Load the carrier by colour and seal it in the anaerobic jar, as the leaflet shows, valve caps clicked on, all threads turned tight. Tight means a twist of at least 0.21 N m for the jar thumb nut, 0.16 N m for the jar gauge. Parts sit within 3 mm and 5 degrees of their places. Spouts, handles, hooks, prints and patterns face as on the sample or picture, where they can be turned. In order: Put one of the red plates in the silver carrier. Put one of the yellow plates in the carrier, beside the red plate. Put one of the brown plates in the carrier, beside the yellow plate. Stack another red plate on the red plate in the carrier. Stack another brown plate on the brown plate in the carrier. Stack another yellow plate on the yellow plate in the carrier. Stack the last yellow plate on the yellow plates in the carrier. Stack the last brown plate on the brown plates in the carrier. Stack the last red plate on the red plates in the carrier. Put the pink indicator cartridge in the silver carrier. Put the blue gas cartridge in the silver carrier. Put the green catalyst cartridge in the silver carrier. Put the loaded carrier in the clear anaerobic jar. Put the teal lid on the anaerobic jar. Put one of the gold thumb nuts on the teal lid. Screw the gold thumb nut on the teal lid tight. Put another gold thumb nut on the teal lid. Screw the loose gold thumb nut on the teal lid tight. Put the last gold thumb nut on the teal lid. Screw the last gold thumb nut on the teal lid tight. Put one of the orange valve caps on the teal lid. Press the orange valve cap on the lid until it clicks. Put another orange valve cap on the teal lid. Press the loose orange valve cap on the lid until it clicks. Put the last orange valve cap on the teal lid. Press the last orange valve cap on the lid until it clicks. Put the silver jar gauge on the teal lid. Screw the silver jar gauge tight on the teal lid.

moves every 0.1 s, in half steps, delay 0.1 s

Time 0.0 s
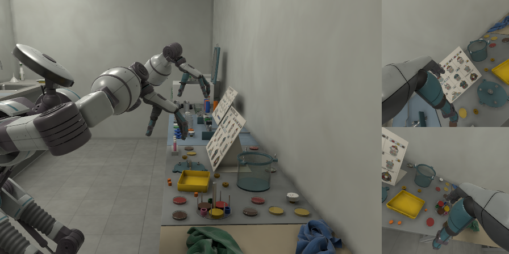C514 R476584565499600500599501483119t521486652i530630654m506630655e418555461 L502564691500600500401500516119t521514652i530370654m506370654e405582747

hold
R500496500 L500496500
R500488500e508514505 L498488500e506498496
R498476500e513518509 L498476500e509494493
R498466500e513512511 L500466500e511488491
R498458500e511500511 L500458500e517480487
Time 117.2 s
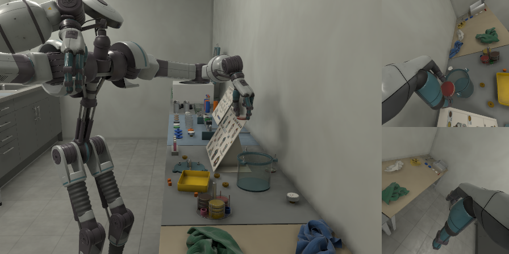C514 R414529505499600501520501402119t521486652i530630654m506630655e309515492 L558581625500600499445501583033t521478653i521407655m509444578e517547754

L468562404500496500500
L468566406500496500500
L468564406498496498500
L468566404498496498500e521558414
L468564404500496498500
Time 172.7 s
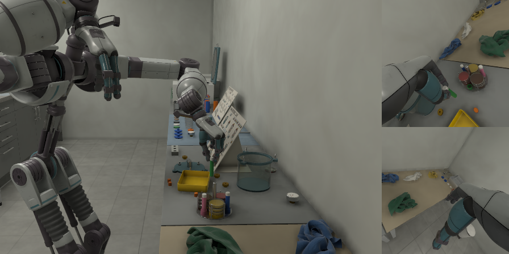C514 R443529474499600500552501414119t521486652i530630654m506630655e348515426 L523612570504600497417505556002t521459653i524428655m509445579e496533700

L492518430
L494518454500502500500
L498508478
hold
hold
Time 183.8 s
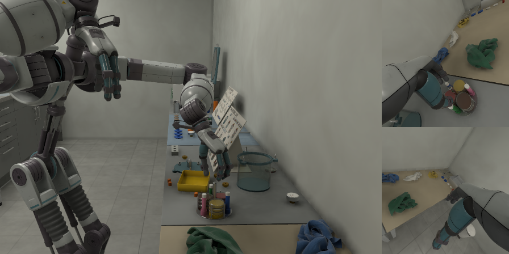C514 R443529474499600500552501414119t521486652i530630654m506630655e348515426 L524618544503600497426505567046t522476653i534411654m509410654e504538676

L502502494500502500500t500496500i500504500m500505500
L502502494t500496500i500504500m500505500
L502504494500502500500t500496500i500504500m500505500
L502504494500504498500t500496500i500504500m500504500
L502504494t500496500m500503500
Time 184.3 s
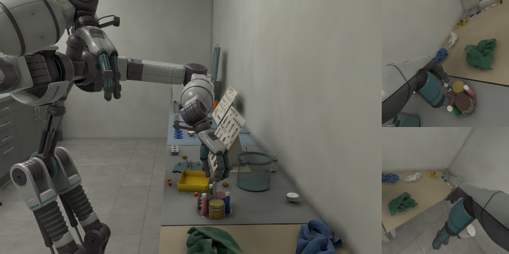C514 R443529474499600500552501414119t521486652i530630654m506630655e348515426 L524619542504600497427505568033t522471653i533417654m509417654e505539675

Lt500496500
Lt500499500i500499500m500499500
Lt500497500i500502500m500502500
Lt499499500i500501500m500501500
Lt500498500
Li500499500m500499500
Lt500499500
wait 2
L500510498
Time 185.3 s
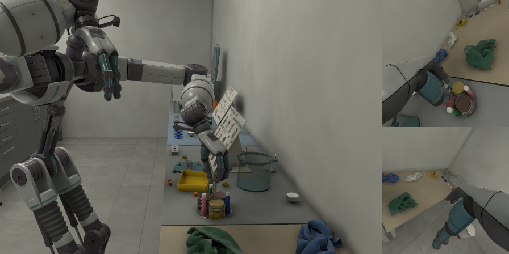C514 R443529474499600500552501414119t521486652i530630654m506630655e348515426 L524619542504600497427505569027t522466653i534419654m509419654e505539675

L500520498
L500528498
L500528498
L500526498
L500522500e500506496
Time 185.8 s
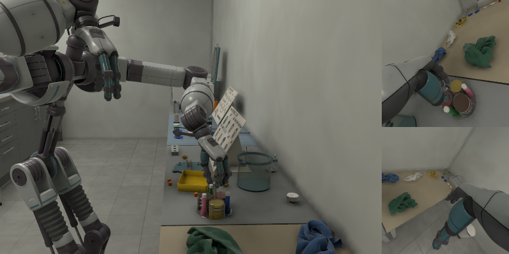C514 R443529474499600500552501414119t521486652i530630654m506630655e348515426 L524625541504600497428505569027t522466653i534419655m509418654e504543674

L500512502e500500498
L500504502500500500500
L500502500
Lt500498500i500501500m500502500
Lt500495500i500505500m500505500
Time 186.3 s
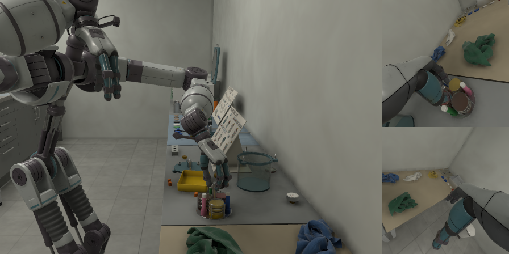C514 R443529474499600500552501414119t521486652i530630654m506630655e348515426 L524627541504600497428505569026t522465653i533419654m509419654e504543673

hold
Lt500496500i500505500m500505500
Lt500496500i500505500m500505500
Lt500496500i500505500m500505500
Lt499496500i500505500m500505500
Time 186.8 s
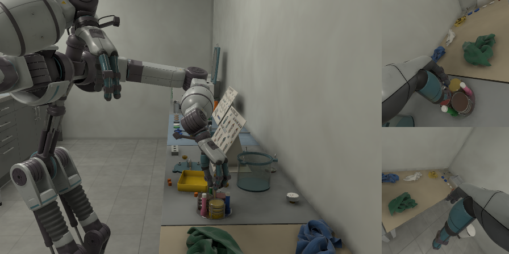C514 R443529474499600500552501414119t521486652i530630654m506630655e348515426 L524627541504600497428505569011t522459653i534427655m509427654e504543673

Lt499496500i500505500m500505500
Lt499500500i500505500m500505500
Lt500501500i500505500m500500499
Lt500497499i500501500m500502499
Lt501492498i499501499m500503498
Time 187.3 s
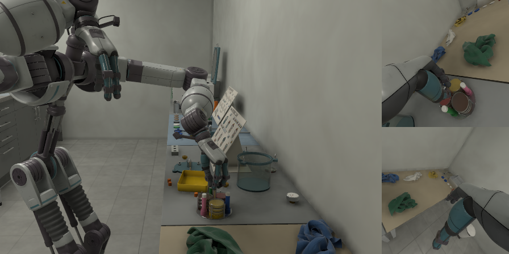C514 R443529474499600500552501414119t521486652i530630654m506630655e348515426 L524627541504600497428505569006t521457653i534433655m509430655e504543673

hold
Lt500495499i500501499
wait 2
Lt500492498i499502499m499505498
Lt501487496i499504498m499507497
Lt501486496
Li499504499
Lm499507497
hold
L500496502
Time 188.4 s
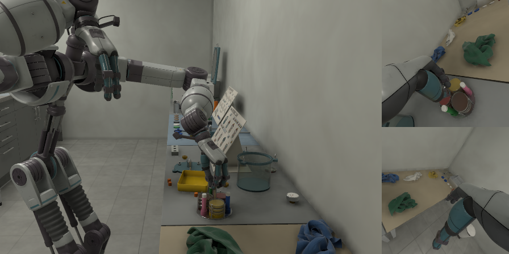C514 R443529474499600500552501414119t521486652i530630654m506630655e348515426 L524627541504600497428505569003t521455653i533433654m509430655e504543673

L502484504500498500500
L507468507500496500500i499505498m500508496
L514448519500490500500t501486495i499506498m500509496
L521430532500484500500t501484494m500510495e498462528
L527422542500480500500t500483494i499506498m499511495e497458532
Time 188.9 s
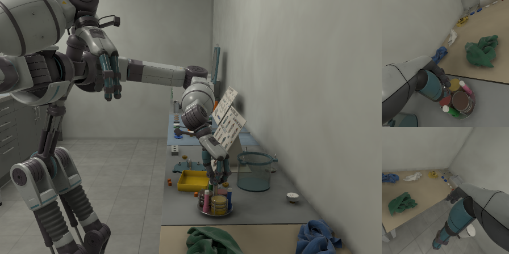C514 R443529474499600501552501414119t521486652i530630654m506630655e348515426 L526620544504600497424505565002t522454653i533434654m509430655e504539677

L532422546500478500500t500483494i498507497m499512495e495456535
L530426546500478500500e493460533
L530426546500478500500e492460529
L532426546502478500500e492460527
L532428546502478500500e492462527
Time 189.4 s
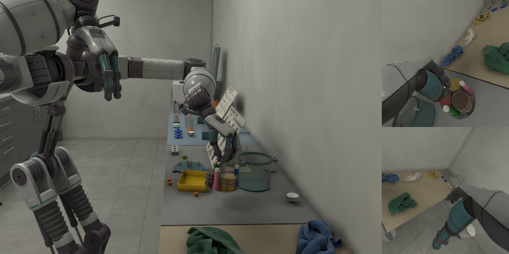C514 R443529474499600501552501414119t521486652i530630654m506630655e348515426 L534601556504600497413505549001t522453653i533435654m509430655e502529686

L532426546500478500500e490462527
L532428548500476500500e490464525
L536432551502474500500e490466523
L539442557502472500500e490472523
L543456565500468500500e488478525
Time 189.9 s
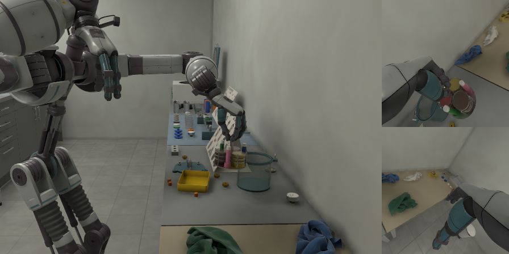C514 R443529474499600501552501414119t521486652i530630654m506630655e348515426 L543584569505600499405505529001t522453653i533435654m509430655e499521693

L546468569500466500500e488484525
L550480570502466500500t499483494i499505498m499512494e490490523
L550492572502466500500e491496519
L550498572502464500500e491500519
L552496572500464500500e491498517
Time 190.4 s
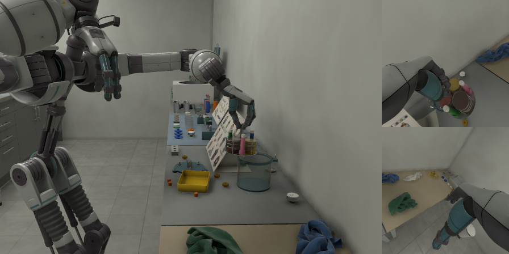C514 R443529474499600501552501414119t521486652i530630654m506630655e348515426 L555580587505600500400505500000t522453653i533434654m508430655e497519699

L550500572500464500500e493500513
L548506572502464500500e495504512
L548510568502466498500e497506508
L543516561502470498500t498483494e497508506
L534516547502478500500e498506502
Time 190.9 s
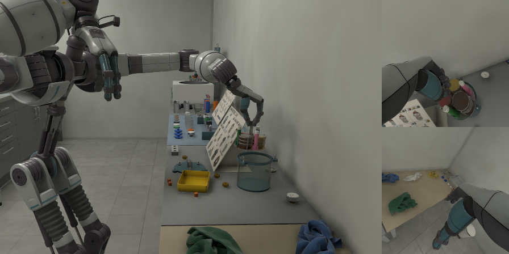C514 R443529474499600501552501414119t521486652i530630654m506630655e348516426 L567581603504600501404504471000t522453653i533435654m508431655e495520702

L521512530500484500500e500504500
L507506513e502504498
hold
L500492498
hold
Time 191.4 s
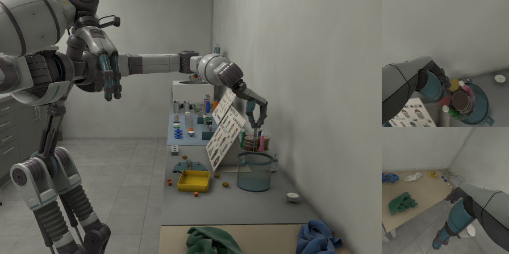C514 R443529474499600500552501414119t521486652i530630654m506630655e348515426 L572584611504600502409504460000t522453653i533435654m508430655e495522702

hold
hold
Lt497484494i499504499m500513493
hold
hold
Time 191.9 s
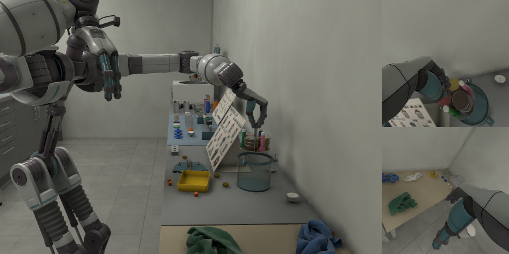C514 R443529474499600500552501414119t521486652i530630654m506630655e348515426 L572585611504600502409504460000t522453653i533435654m508430655e495522702

Lt497483494m499512494
hold
L498494500
hold
hold
